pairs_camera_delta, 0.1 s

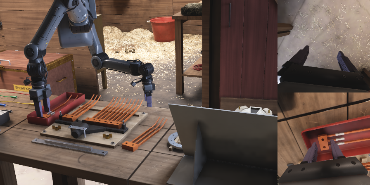R -439 89 1738, 5 93 35, 43 -34 84, 44. L 57 59 2291, 6 93 35, -11 -34 93, 94. Base. Camera 1561, -6 -93 -35

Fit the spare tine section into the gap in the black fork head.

R: position x=+5 y=-31 z=-15 rotation rx=+0.0 ry=-0.9 rz=-0.6 grip=+16 | L: position x=+0 y=+0 z=+0 | base forward=+0 left=+0 turn_left=+0.0
